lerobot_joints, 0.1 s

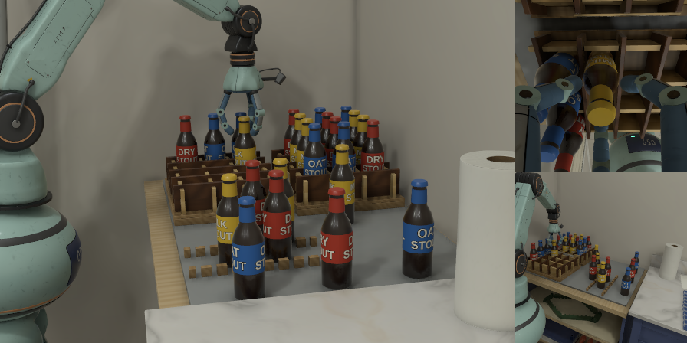R joints -20 26 89 -2 60 142, 500 184 178, 0 0 -100, -51 -86 0, 50, tips 0 -33 147, 28 17 147, -29 17 147. Torso joints 317. Base. Camera 226 -1505 511, 17 95 -25, 98 -18 -3
{"j1.pos": -20.5, "j2.pos": 26.4, "j3.pos": 89.2, "j4.pos": -2.0, "j5.pos": 60.3, "j6.pos": 142.2, "grip.pos": 35, "thumb_x.pos": 0.0, "thumb_y.pos": -32.5, "thumb_z.pos": 146.7, "index_x.pos": 28.4, "index_y.pos": 16.6, "index_z.pos": 146.6, "middle_x.pos": -29.1, "middle_y.pos": 16.9, "middle_z.pos": 146.6, "t1.pos": 316.6, "forward.pos": 0.0, "left.pos": 0.0, "turn_left.pos": 0.0}

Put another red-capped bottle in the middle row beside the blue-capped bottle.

{"j1.pos": -20.5, "j2.pos": 25.4, "j3.pos": 88.0, "j4.pos": -1.9, "j5.pos": 62.6, "j6.pos": 142.2, "grip.pos": 35, "thumb_x.pos": 0.0, "thumb_y.pos": -32.5, "thumb_z.pos": 146.8, "index_x.pos": 28.2, "index_y.pos": 16.6, "index_z.pos": 146.7, "middle_x.pos": -30.1, "middle_y.pos": 17.1, "middle_z.pos": 146.2, "t1.pos": 316.6, "forward.pos": 0.0, "left.pos": -0.2, "turn_left.pos": 0.0}
